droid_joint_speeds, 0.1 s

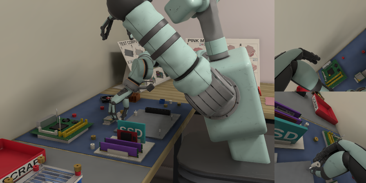R joints 98 49 -70 129 82 -87 92, 448 7 50, 0 1 -100, 77 64 0, 8, tips 13 28 105, 20 49 106, 6 48 105. L joints 151 44 -78 94 138 -116 122, 461 -32 343, 0 0 -100, -100 0 0, 81, tips 13 10 103, 18 -89 104, 3 -90 105. Torso joints 118. Base. Camera 82 979 449, 28 -92 -27, -96 -29 0

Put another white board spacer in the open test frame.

[-0.04, -0.04, -0.03, -0.01, -0.07, 0.00, 0.02, 1.00, 0.000, 0.000, 0.000, 0.000, 0.000, 0.000, 0.000, 0.000, 0.000, 0.00, 0.00, 0.00, 0.00, 0.00, 0.00, 0.00, 0.00, 0.000, 0.000, 0.000, 0.000, 0.000, 0.000, 0.000, 0.000, 0.000, 0.000, 0.000, 0.000, 0.00]
